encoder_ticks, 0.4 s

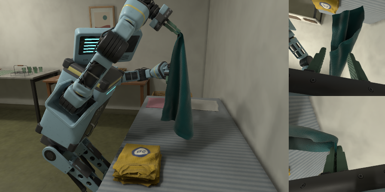R joints 168 15 -76 72 81 -102 -33, 532 -85 1399, 79 -3 -62, 62 -2 79, 3. L joints 110 59 -65 99 -31 62 -61, 512 162 1104, -3 -96 -26, 100 -3 1, 50. Torso joints 365. Base. Camera 528 -1091 1388, -14 95 -29, 99 15 -1
3954,2224,1179,2872,2970,887,1670,3,3294,2714,1310,3169,1690,2748,1350,50,365,0,0,2048

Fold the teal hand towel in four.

3955,2224,1179,2874,2970,888,1671,0,3294,2715,1311,3170,1690,2748,1349,50,365,-16,67,2045
